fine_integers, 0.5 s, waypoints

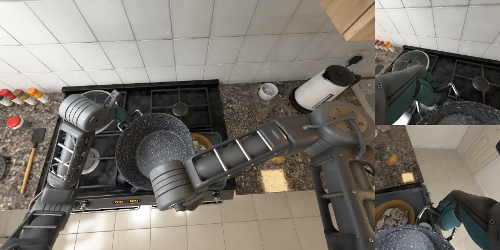R 238 11 1124, 34 29 -90, -59 -67 -44, 0, tips 17 47 122, 24 55 124, 7 48 123, -10 43 56. L 447 246 1119, 1 -47 -88, -63 -69 36, 0, tips 16 -45 122, 20 -54 124, 6 -45 121, -12 -47 120. Base. Head 5 67. Camera 218 5 1657, 39 3 -92, 9 -100 0
23779,1059,112414,-25413,9820,-3030,0,1655,4704,12204,2357,5492,12449,653,4788,12312,-999,4290,5583,44718,24596,111947,25212,-8893,2361,0,1583,-4520,12206,2032,-5427,12429,557,-4510,12094,-1162,-4671,12027,0,0,0,877,11687

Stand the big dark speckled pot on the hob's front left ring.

23866,1115,112579,-25446,9802,-3038,52,1111,7388,10616,1920,3465,11455,535,4008,11944,-997,4294,5575,44798,24675,112167,25243,-8917,2380,33,1657,-7123,10887,1949,-3043,11218,507,-4020,11807,-1180,-4550,11970,-2268,15115,-703,900,11686
